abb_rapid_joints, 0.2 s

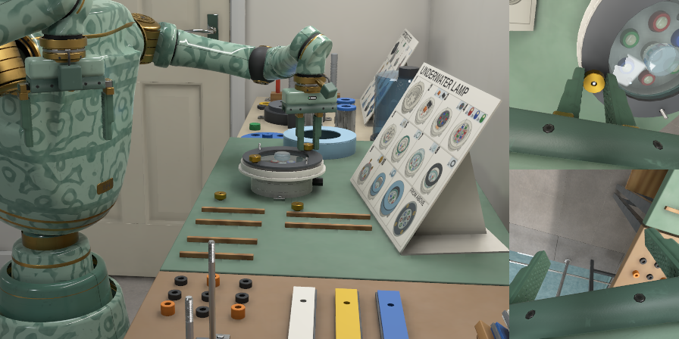R joints 125 83 -84 127 -127 144 -148, 358 -372 1037, -1 0 -100, 67 75 -1, 110. L joints 84 38 -63 96 128 -136 -132, 545 211 907, 0 0 -100, -82 -57 0, 23. Torso joints 232. Base. Camera 1090 -1315 1319, -39 88 -28, 91 40 0
T_ROB_R: MoveAbsJ [124.9,83.2,-84.0,127.0,-126.8,143.8,-147.5], vmax, fine, tool0;
T_ROB_R: g_MoveTo 110.0;
T_ROB_L: MoveAbsJ [84.5,38.2,-62.7,95.7,127.6,-135.6,-132.3], vmax, fine, tool0;
T_ROB_L: g_MoveTo 23.3;
Set_torso [231.6];
Set_base [0.0,0.0,0.0];

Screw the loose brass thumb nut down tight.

T_ROB_L: MoveAbsJ [82.2,37.5,-59.4,95.7,128.4,-139.5,-148.3], vmax, fine, tool0;
T_ROB_L: g_MoveTo 33.3;
Set_base [0.0,0.1,0.0];
